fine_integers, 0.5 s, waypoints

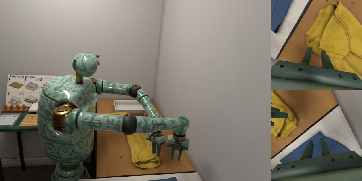R 651 -136 142, 0 0 -100, 98 -21 0, 25. L 555 11 57, 8 -12 -99, -63 76 -14, 32. Base. Camera 441 -1140 878, -3 94 -34, 100 6 7
65106,-13564,14215,24380,19799,34,2516,55532,1065,5688,-10560,29147,-2191,3173,0,0,0

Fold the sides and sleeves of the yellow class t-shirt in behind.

65115,-13561,14201,24379,19800,32,2516,50908,9286,13196,-8123,30487,-235,3173,2,9,-1
